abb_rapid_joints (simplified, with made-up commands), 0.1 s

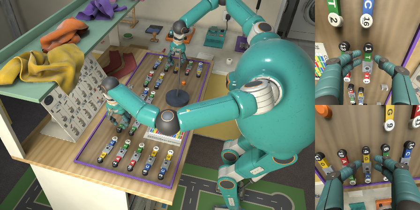R joints 120 77 -106 110 95 -69 59, 489 -277 64, 5 -8 -100, 100 -6 5, 29, tips 0 -23 146, 12 22 147, -12 23 146. L joints 87 52 -51 65 -99 95 28, 615 260 40, -5 -8 -100, 100 -1 -5, 29, tips 0 24 146, 12 -22 146, -12 -22 146. Torso joints 415. Base. Camera 185 1049 930, 23 -72 -66, -95 -30 0
T_ROB_R: MoveAbsJ [119.7,77.0,-106.3,109.9,95.2,-69.2,58.6], v10, fine, tool0;
T_ROB_R: g_MoveTo 28.8;
T_ROB_R: Set_thumb [0.0,-23.4,145.5];
T_ROB_R: Set_index [11.5,22.4,146.5];
T_ROB_R: Set_middle [-11.5,22.6,146.4];
T_ROB_L: MoveAbsJ [86.8,52.1,-50.7,64.7,-99.3,94.9,28.1], v10, fine, tool0;
T_ROB_L: g_MoveTo 28.9;
T_ROB_L: Set_thumb [0.0,23.6,145.6];
T_ROB_L: Set_index [11.5,-22.5,146.3];
T_ROB_L: Set_middle [-11.5,-22.4,146.4];
Set_torso [415.2];
Set_base [0.0,0.0,0.0];

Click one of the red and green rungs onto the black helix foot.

T_ROB_R: g_MoveTo 28.9;
T_ROB_R: Set_thumb [0.0,-23.5,145.5];
T_ROB_R: Set_index [11.5,22.5,146.4];
T_ROB_R: Set_middle [-11.5,22.7,146.4];
T_ROB_L: MoveAbsJ [86.0,51.6,-51.0,64.3,-99.8,93.6,27.8], v100, fine, tool0;
T_ROB_L: g_MoveTo 21.5;
T_ROB_L: Set_thumb [0.0,18.6,145.6];
T_ROB_L: Set_index [11.5,-18.5,146.3];
T_ROB_L: Set_middle [-11.5,-17.4,146.4];
Set_base [-0.1,-0.2,0.0];
